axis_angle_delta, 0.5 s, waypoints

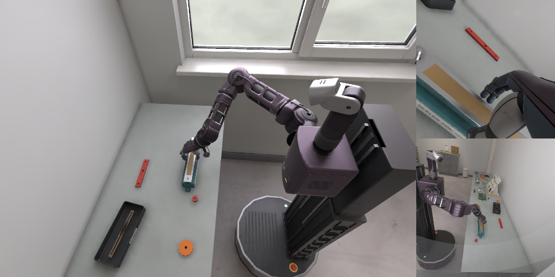R 517 -137 57, -2 -1 -100, 100 0 -2, 47, tips 12 9 105, 20 69 105, 5 69 105, -8 34 52, -18 33 47. Base. Camera 340 433 942, 10 -61 -78, -99 -10 -4

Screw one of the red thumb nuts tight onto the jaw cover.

position: -0.9 4.2 4.0; rotation: 0.03 -0.01 1.00 4.9; gripper: 3.5; thumb: 0.0 0.6 0.0; index: 0.0 -0.5 0.0; middle: 0.0 -0.5 0.0; ring: 0.0 0.0 0.3; little: 0.0 0.0 0.3
